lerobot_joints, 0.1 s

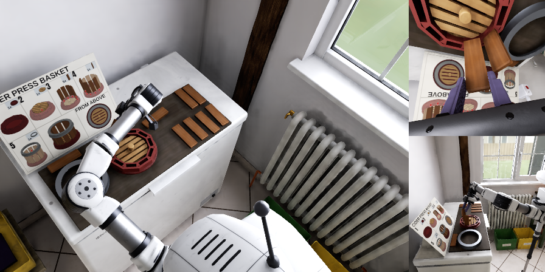R joints -30 116 91 92 96 99 76, 819 -82 172, 37 41 -83, -70 71 4, 37. Torso joints 569. Base. Camera 109 158 1167, 42 -40 -82, -57 -82 11
{"j1.pos": -29.7, "j2.pos": 115.6, "j3.pos": 90.9, "j4.pos": 92.3, "j5.pos": 96.1, "j6.pos": 99.3, "j7.pos": 75.9, "grip.pos": 34, "t1.pos": 569.3, "forward.pos": 0.0, "left.pos": 0.0, "turn_left.pos": 0.0}

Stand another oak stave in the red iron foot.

{"j1.pos": -29.8, "j2.pos": 115.5, "j3.pos": 90.9, "j4.pos": 92.4, "j5.pos": 96.1, "j6.pos": 99.3, "j7.pos": 76.2, "grip.pos": 24, "t1.pos": 569.3, "forward.pos": -0.1, "left.pos": 0.0, "turn_left.pos": 0.0}
